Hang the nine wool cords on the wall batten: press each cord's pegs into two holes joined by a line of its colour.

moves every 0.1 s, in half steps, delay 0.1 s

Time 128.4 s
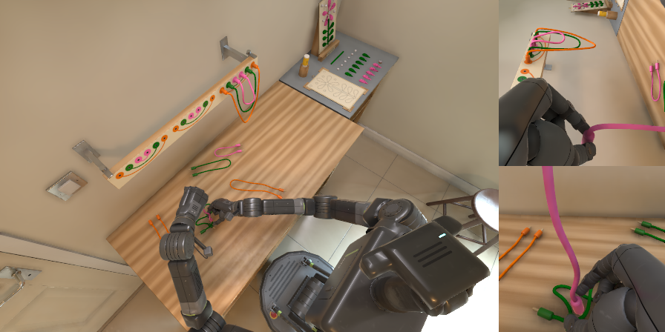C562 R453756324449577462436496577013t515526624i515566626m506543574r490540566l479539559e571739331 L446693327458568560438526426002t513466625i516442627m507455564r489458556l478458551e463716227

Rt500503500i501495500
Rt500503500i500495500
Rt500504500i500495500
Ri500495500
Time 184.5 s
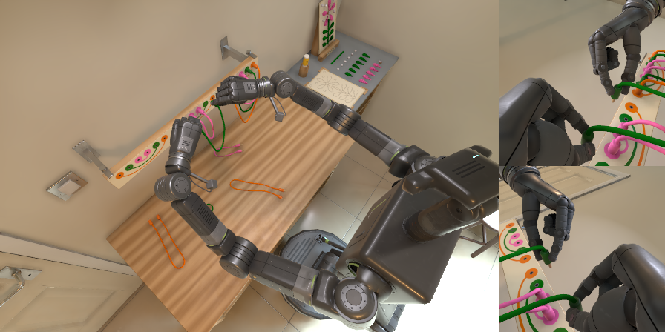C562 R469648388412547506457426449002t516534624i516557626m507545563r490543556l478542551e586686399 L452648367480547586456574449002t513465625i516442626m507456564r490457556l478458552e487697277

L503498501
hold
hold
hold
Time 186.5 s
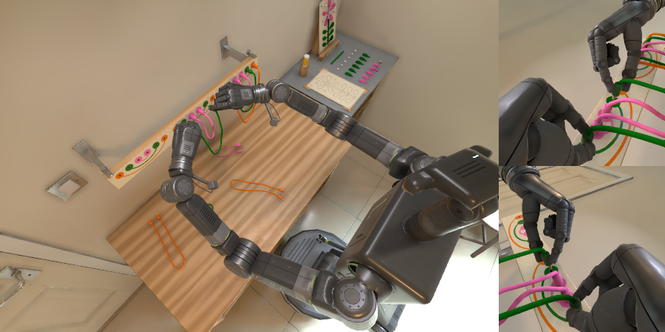C562 R466657391411544507459426447002t516534624i516557626m507545563r490543556l478542551e584692396 L448657370474544586456574449002t513465625i516442626m507456564r490457556l478458552e490703277

R500498500 L502498499
R498498501 L498498501
R497496504 L496498502t503490497i502509497
R497496504 L497496504
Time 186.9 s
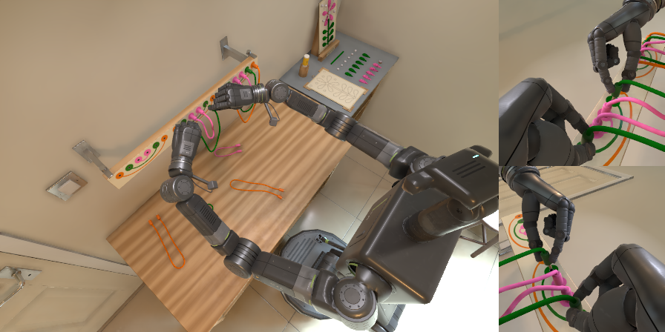C562 R465657391411544507459426447002t516534624i516557626m507545563r490543556l478542551e584692396 L448657371474544586456574449002t513465625i516442626m507456564r490457556l478458552e490703277

R497498504 L497498504
R497498504 L497498504
Rt500514495
hold
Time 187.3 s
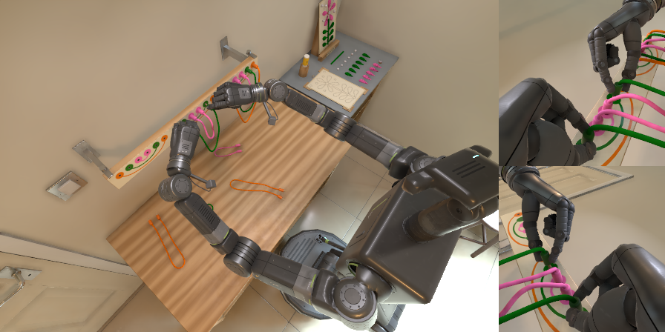C562 R464657392411544506459426447002t516534624i516557626m507545563r490543556l478542551e583691395 L447657371474544586456574449002t514465624i516441626m507455564r490457556l478458552e489702278

hold
hold
hold
R500498500t501521492i504479491 L500498500t502487496i501512496
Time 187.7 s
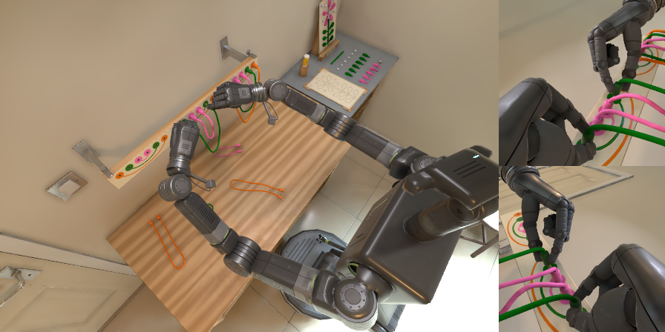C562 R464657392411544506459426447002t516534624i516557626m507545563r490543556l478542551e582691395 L447657372474544586456574449002t514465624i516441626m507455564r490457556l478458552e489702278

R497498504t502525490i505475488 L499498503t502486496i501513496m500500499
R496500505t502526490i505474488 L497498504
R495500507 L494500505l501500499
R492502511 L490502507
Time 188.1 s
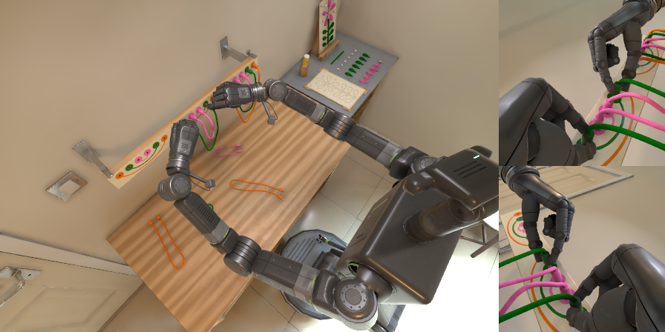C562 R464657392411544506459426447001t516534624i516556626m507545563r490543556l478542551e582691395 L446657372474544586456574449001t514465624i516441626m507455563r490457556l478458552e489701279

R489502513 L489504510t502484494i503517494
R487504514 L488504511t501482493i503519492
Lt501479492i504522491
R494502510 Lt501477491i504525490
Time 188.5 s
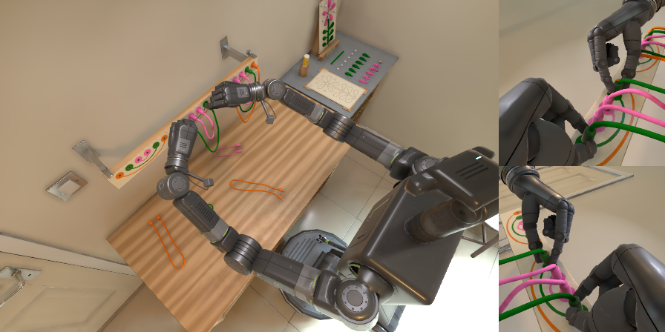C562 R462657393410544506460426447001t517535624i516557626m507545563r490543556l478542551e580690393 L445658373474544586456574449001t515464624i516441626m507455563r490457556l478458551e489699280

Lt502479492i504522491
Lt502487496i502514495m500499499
Rt499525489 Lt504487495i499515494
Lt506484495i499517493
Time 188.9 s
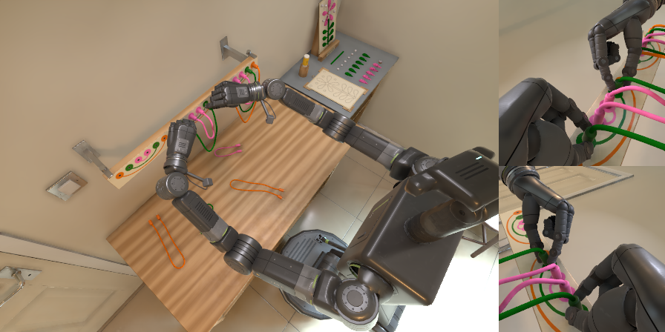C562 R462657393410544506460426446001t517535624i516557626m507545563r490543556l478542551e580690393 L444658373474544586456574449000t511463624i520442626m507455563r490457556l478458551e489699280

Lt506481493i501521491
Rt499514495i502485494 Lt503490497i501511496
R497502506t500501500i500498500 L498500501t500499500i501501500
R498500505t500499500i500501500 Lt500501500i501499500
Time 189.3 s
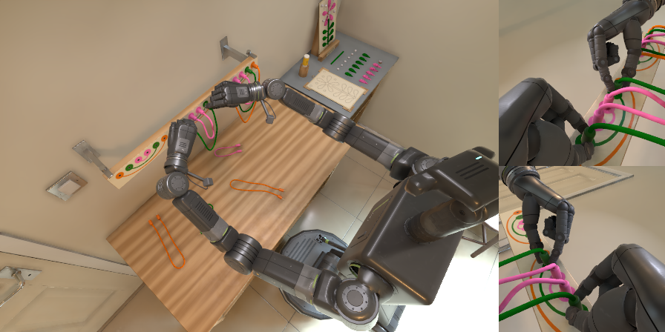C562 R462657393410544506460426446001t517535624i516557626m507545563r490543556l478542551e580690393 L444658373474544586456574449001t512464624i516442626m507455562r490457556l478458551e489699280

R501498502500500500500t500498500i500501500 L500498500t500501500i501499500
R510496493t500498500i500501499 L508496494t500502500i501499500
R523494479t500497500i500501499 L522496482t499503500i501498500
R538496469t500497500i500503499 L538496469t501505500i500496499m500501504r500501502l500502502
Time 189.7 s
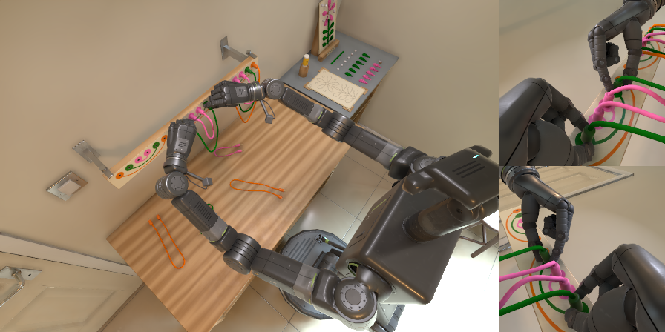C562 R462658393411544506460426447005t517532624i516560626m507545563r490543556l478542551e581691394 L444658373474544586456574449004t512465624i517438627m507455562r490457556l478458551e489700280

R548498462t500498500i500503500e542514525 L549496456t502503500i499497499m500502507r500502506l500502505
R549504468t499500500i499503500m500500503r500500503l500499501 L545500456500502500500t503502500i499499499m500501508r500501505
R537512485499500498500m500498507r500500504l500498505 L525510467498504496500i498501499m500501507r500501503
R522516502495500496500t498500500m500499504r500499504l500498504 L504514482497506495500i499501500m499500505r500500502l500500502
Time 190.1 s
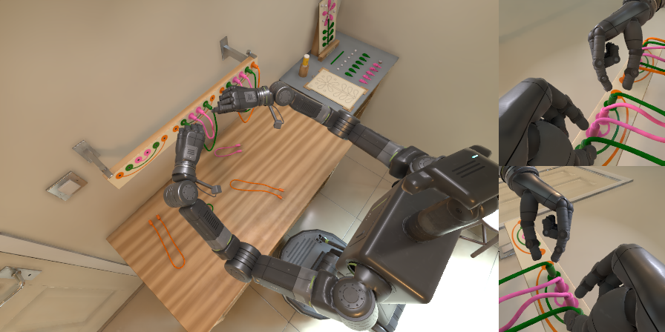C562 R470658387410544506460426446009t517530624i516563625m507545564r490543557l478542551e588693398 L452658366474544586456574449009t513469624i516435626m507456568r490459561l478461555e490707274

R506514512495500494500m500498505r500498506l501499506 L488512495495508494500r500500502
R497508515495502496500m500499504r500497504 L485508506495506496500m500500502r500500502l501500502
R490502516r500498503l501500504 L485500510i500501500r500500502
R487496514500500500500r500500502 L487498514m500500501r500500502l501500502
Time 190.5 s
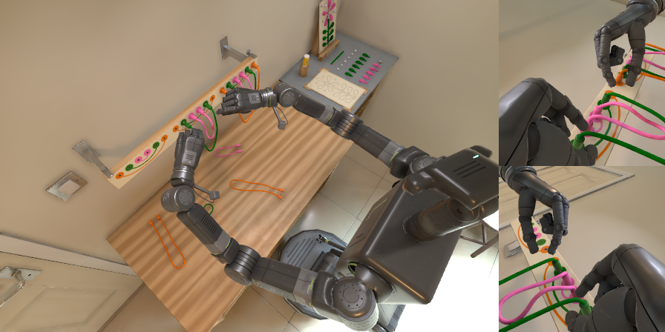C562 R472661389412547506457426449008t515530624i515564625m507542570r490541563l479539557e591695399 L451661364479547586457574449008t514469624i515436626m506457573r490459563l478461557e489707273

R487496514m499501502r500500502 L487496514r500500502l500500502
R486498512 L487498514500500500500
R489498510 L487496509r500501501
R489498513m500501501 L485498510i499498500r500501501
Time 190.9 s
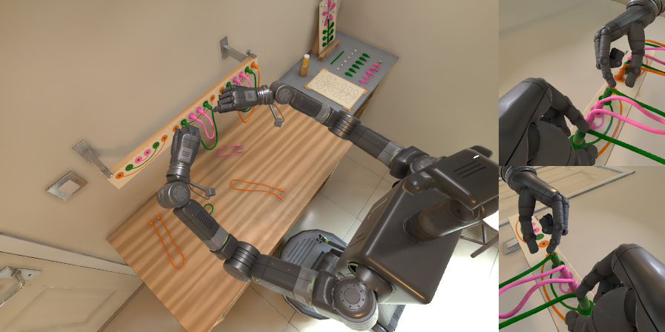C562 R469661391412547505457426449008t515530624i515563625m506543573r490540566l479539559e588694398 L448661367480547586456574449007t514469624i516438625m506457574r490459565l479461559e489704275

R486500516 L482500514
R482502523i499503501 L478504518i498496501
R480506526i499505501 L474508520i497495501
R478508527i498507502 L472510519i497494501
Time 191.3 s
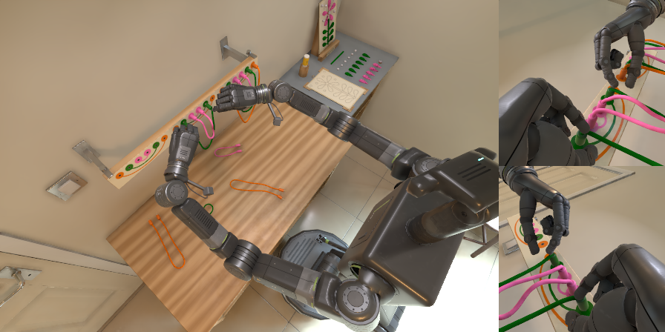C562 R468660392412547505458426448006t515530624i517559624m506544574r490540566l479539559e585693396 L447660368481547586456574450006t514470624i517440624m506457574r490460566l479461559e489701277

R477508525i497509502 L471510517i497494501
Ri496510503 L474510516
R483506524i496513503 Li497496501
Ri495514503
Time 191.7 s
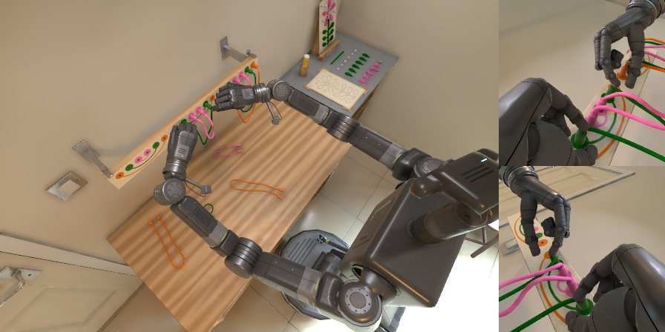C562 R467660393412547504458426448005t515530624i517557623m506544574r490540566l479539559e583692395 L446660369481546587455574450008t515470624i516437625m506457574r490460566l479461559e489699278

Ri495515503 Li496496501
Ri494517503
Ri495514503
R483506520i495515503
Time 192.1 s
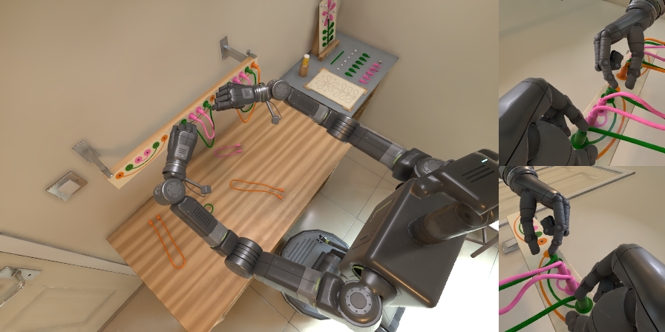C562 R467660393412547504458426448007t515530624i516560624m506544574r490540566l479539559e583692395 L446660369481546587455574451008t515470624i516437625m506457574r490460566l479461559e489699278

Ri495515503
Ri495516502
Ri494517502 Li496495501
hold
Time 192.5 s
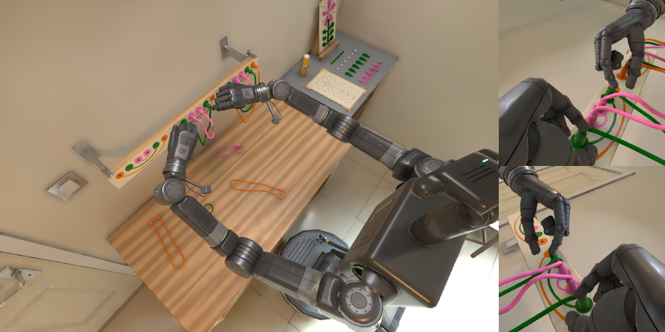C562 R467661393412547504458426448007t515530624i516561625m506544574r490540566l479539559e583692395 L446660369481546587455574451008t515470624i516437625m506457574r490460566l479461559e488699279

Ri494518502 Li495495502
hold
Ri494519501
hold
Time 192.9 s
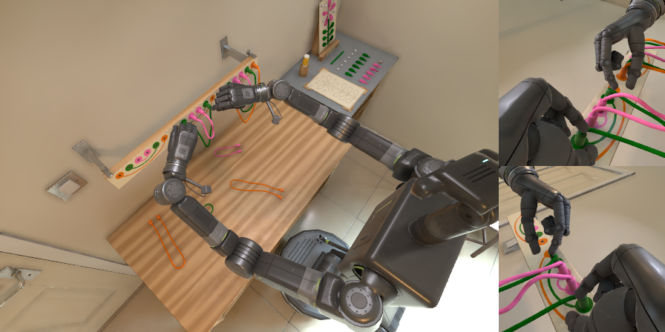C562 R467661393412547504458426448007t515530624i516561625m506544574r490540566l479539559e583693395 L447660369481546587455574451007t515470624i515438626m506457574r490460566l479461559e488699279

R484504517t500498501i494522501 L477510512t500502500i495491500
R492498506t500494500i494526500 L488504506t501505500i495487500
R506492495i494527500 L503498496i495486499
R530486484t500496500i494526500 L515494477i495486500
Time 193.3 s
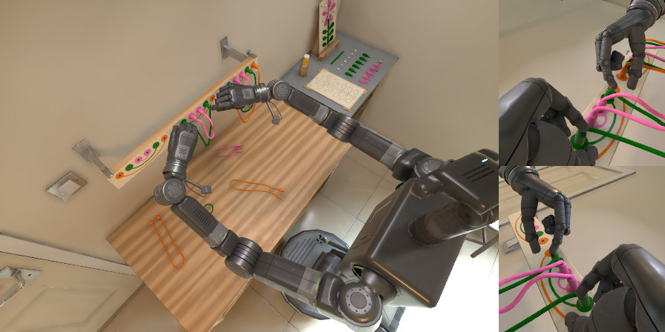C562 R467661393412547504457426448011t515528625i515565625m506544574r490540566l479539559e584693395 L447660369481547586455574450010t515471624i515437626m506456574r490460566l479461559e489700278

R556486478496504500500i494525500e561506536 L525492453t500502500i495486500
R585500469487506498500i499501500 L535498428495496503500i496490500
R608516469478510496500i502484500 L541512409488494508500i501504500
R611534474468512494500i503481500 L530534406485492510500i502509500
